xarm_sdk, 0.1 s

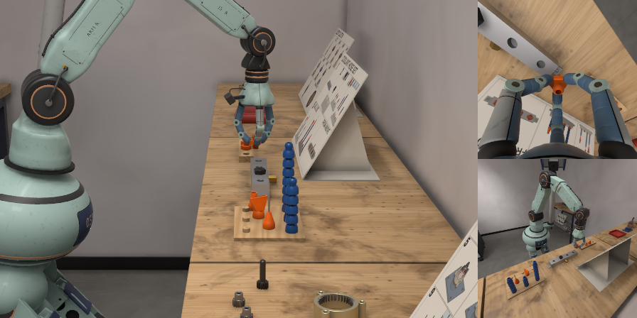R 461 135 943, -1 0 -100, -18 98 0, 24, tips 0 -18 145, 18 10 146, -18 10 146. Base. Camera 405 -1854 1410, 1 97 -25, 100 -1 0
arm.set_servo_cartesian([461.2, 135.1, 942.6, 179.8, -0.7, -169.7])
arm.set_gripper_position(141)
arm.move_thumb(0.0, -18.0, 145.2)
arm.move_index(17.6, 9.9, 145.9)
arm.move_middle(-18.4, 10.4, 145.8)
base.move(0.0, 0.0, 0.0)

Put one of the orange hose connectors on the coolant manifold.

arm.set_servo_cartesian([466.0, 114.8, 946.7, 179.3, -0.2, -142.6])
arm.set_gripper_position(53)
arm.move_thumb(0.0, -4.0, 138.0)
arm.move_index(-3.2, -0.9, 133.9)
arm.move_middle(2.6, -0.7, 133.8)
base.move(0.0, 0.1, 0.0)
